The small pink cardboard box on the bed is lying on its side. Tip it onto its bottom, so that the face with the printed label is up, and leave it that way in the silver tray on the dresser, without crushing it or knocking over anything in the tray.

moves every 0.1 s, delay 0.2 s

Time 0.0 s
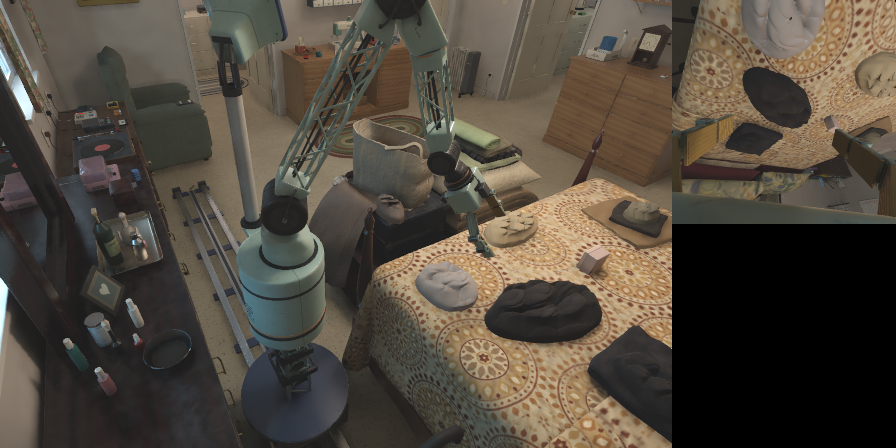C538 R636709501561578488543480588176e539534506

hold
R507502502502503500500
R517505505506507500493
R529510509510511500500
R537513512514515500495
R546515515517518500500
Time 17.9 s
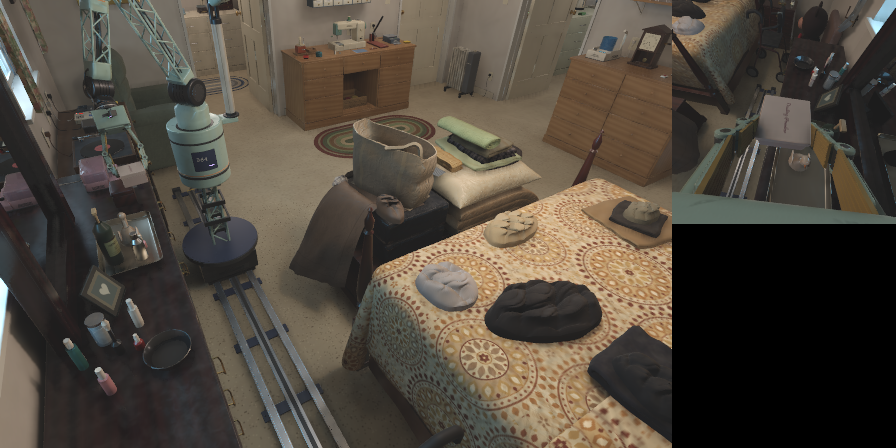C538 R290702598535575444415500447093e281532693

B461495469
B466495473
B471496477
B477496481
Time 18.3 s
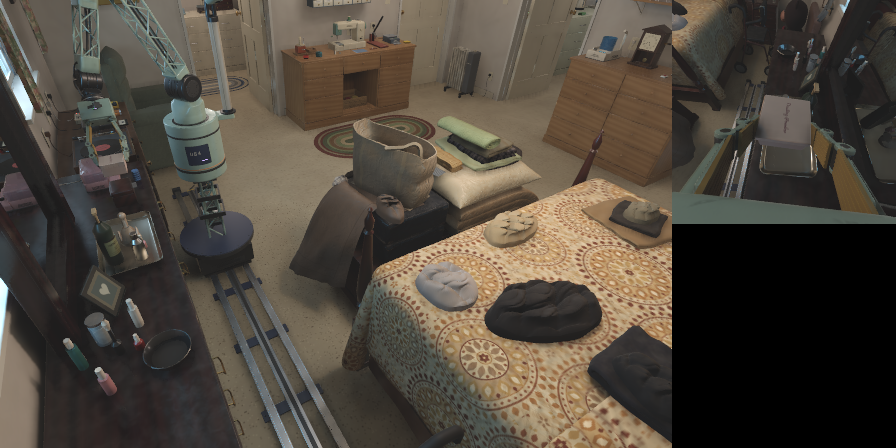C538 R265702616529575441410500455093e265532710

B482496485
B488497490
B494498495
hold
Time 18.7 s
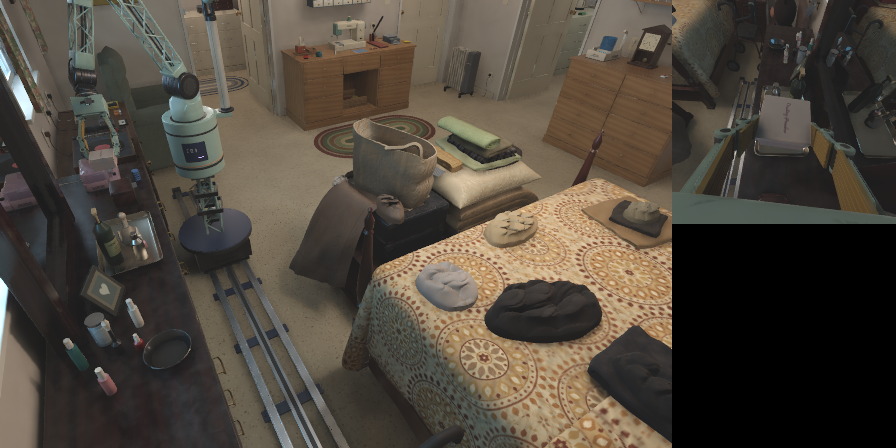C538 R254702625526575440408500460093e258532719

hold
hold
hold
hold
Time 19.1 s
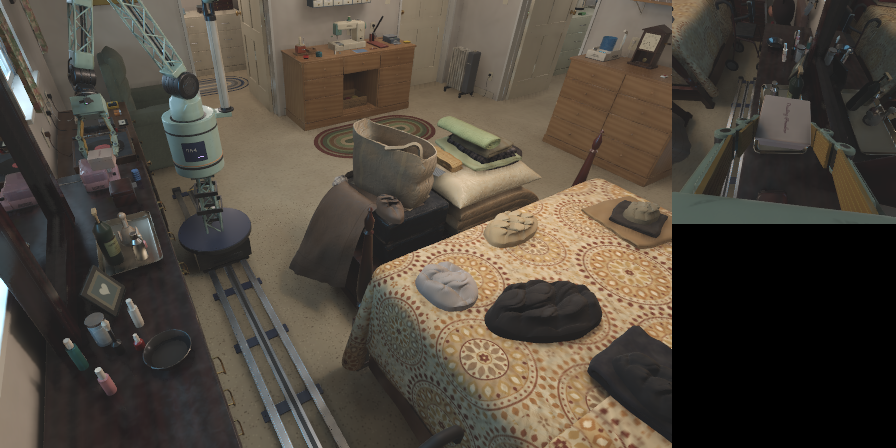C538 R254702625526575440408500460093e258531720

hold
R501509498
R502520495500500499500
R502529492500499498500
R503534492500499498500
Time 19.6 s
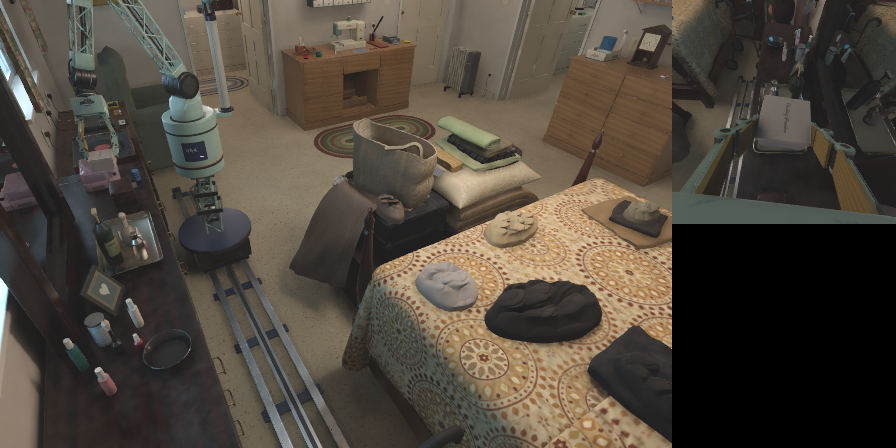C538 R254704624526576440408500460093e258532718

R503540490500499498500
R504546488
R504551488500499500500
R504553488
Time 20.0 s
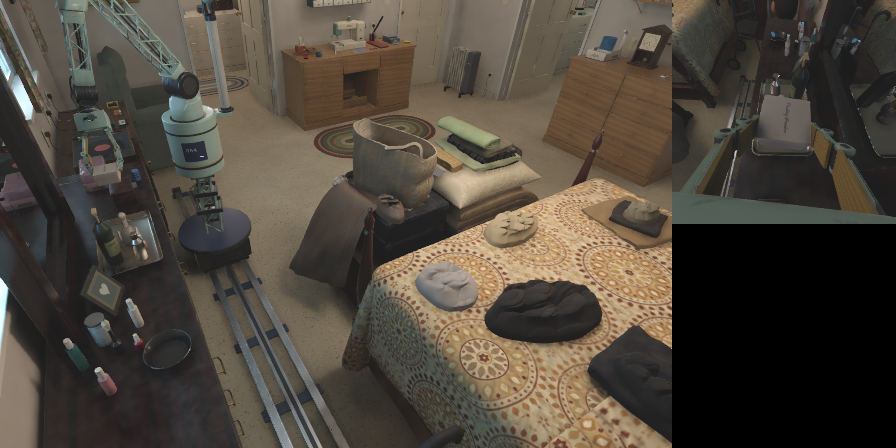C538 R255723619529575441409503458093e247546697

R503555488
R503555489500499501500
R504552491500499502500
R503549492
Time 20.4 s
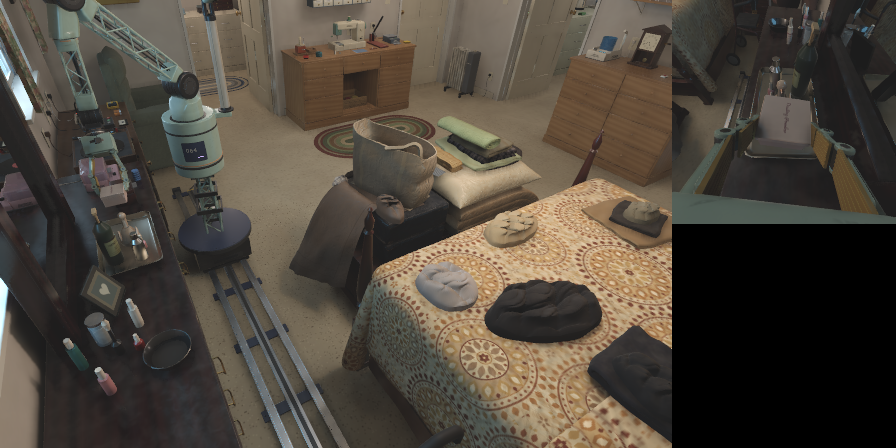C538 R257747614530575441410503457093e238566675

R502544494
R501538496499501501500
R501530498
R501524498
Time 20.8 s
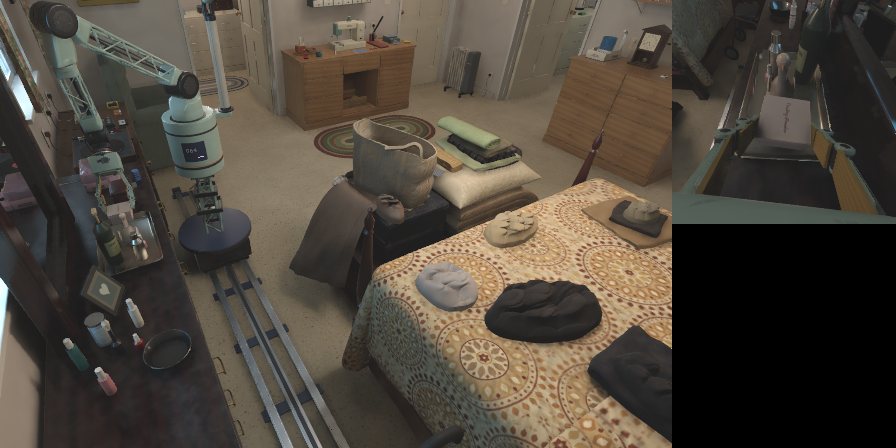C538 R258767611530575441410501456093e233585660

R501517499500500501500
R501511499
R500505499500500501500
hold
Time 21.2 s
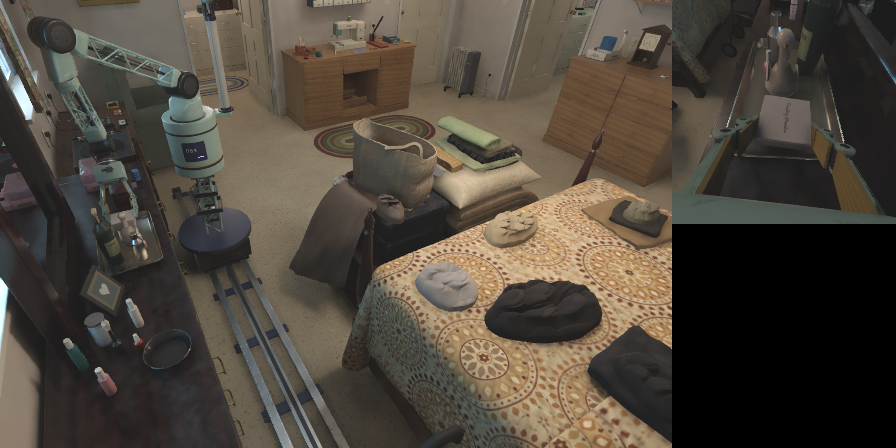C538 R259775611529575441410500456093e231593655

hold
hold
R500500500500500500518
hold
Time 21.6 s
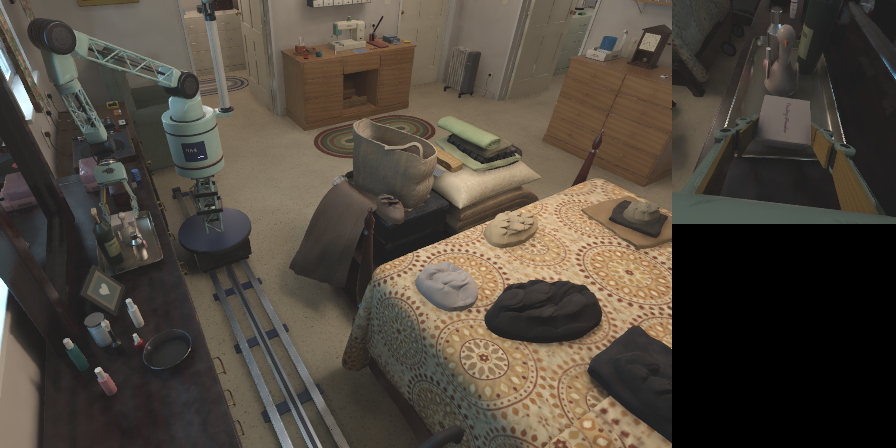C538 R259775610529575441410500456093e231594654

hold
hold
R500494502
R499485504
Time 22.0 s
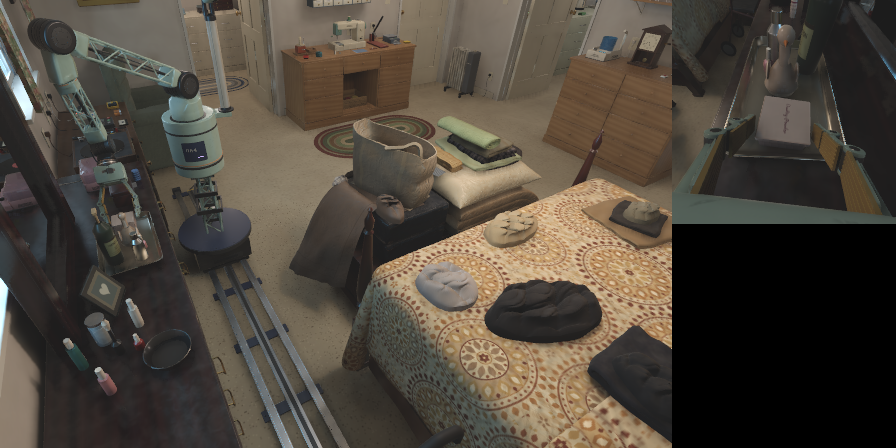C538 R259775610529575441410500456111e231594654

R497474506500500500504
R496465509
R494458513501500499510
R492453518
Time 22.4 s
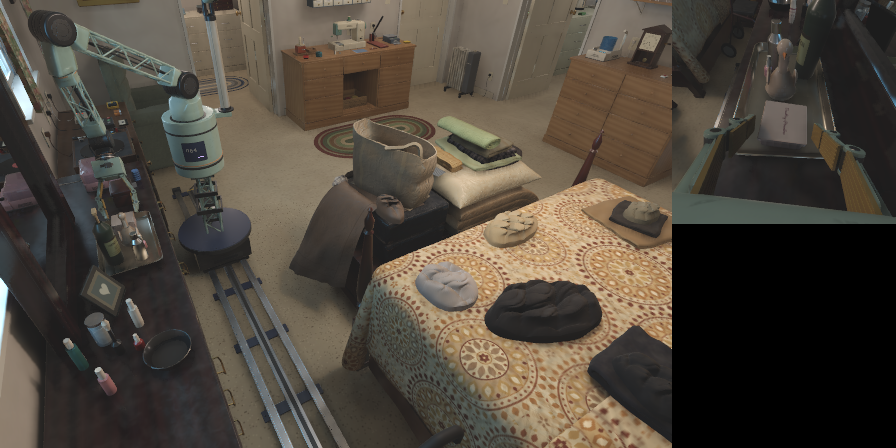C538 R258767612528575440410500457111e232588659

R490452521500500499506
R490455522500499500500
R491462519500499500504
R493469515
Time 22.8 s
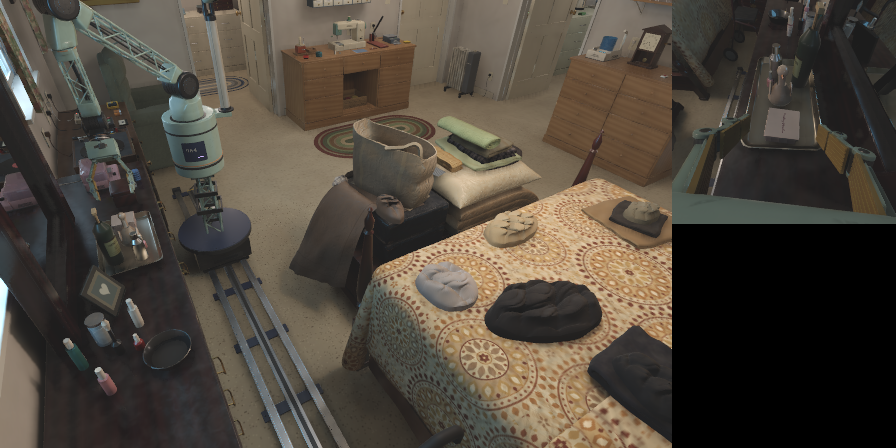C538 R253745622528575440410500457127e235563680

R495479511
R498491505
hold
hold
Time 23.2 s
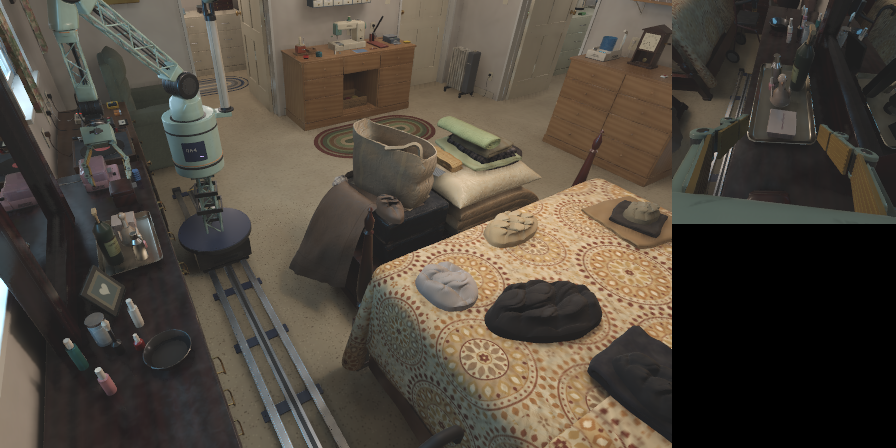C538 R251735627528575440410500457131e236555690

hold
hold
hold
hold
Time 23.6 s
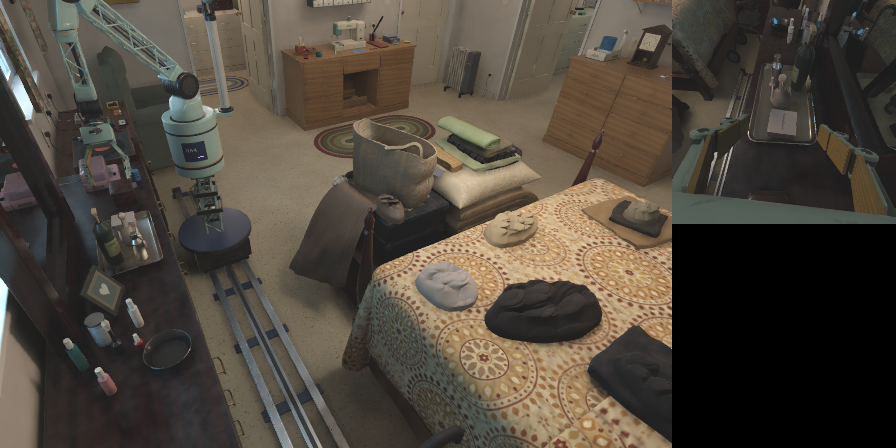C538 R251736626529575441410500457131e236555690

hold
hold
hold
hold
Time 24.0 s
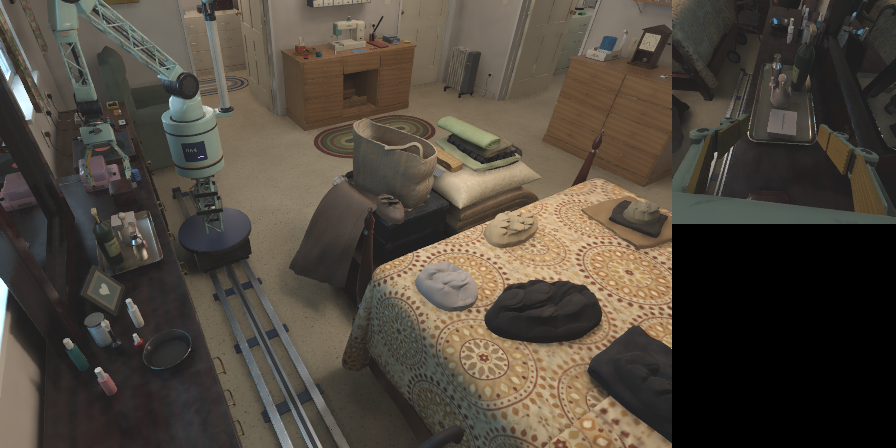C538 R251736626529575441410500457132e236555690

hold
hold
hold
hold
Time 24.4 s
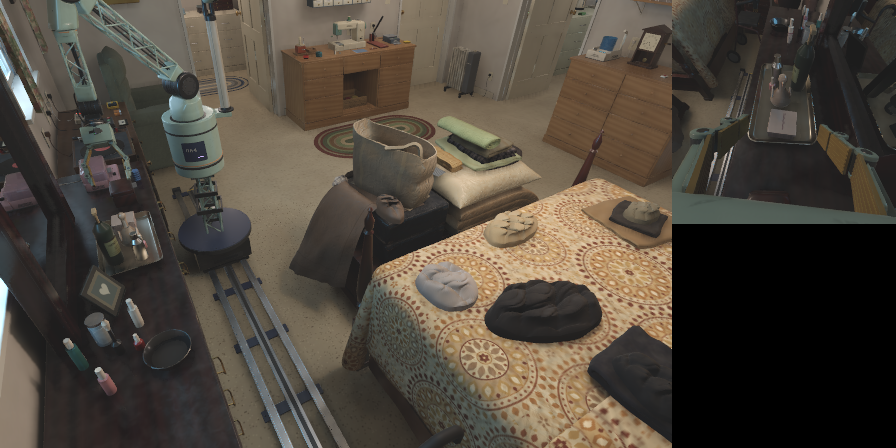C538 R251736626529575441410500457132e236555690

done
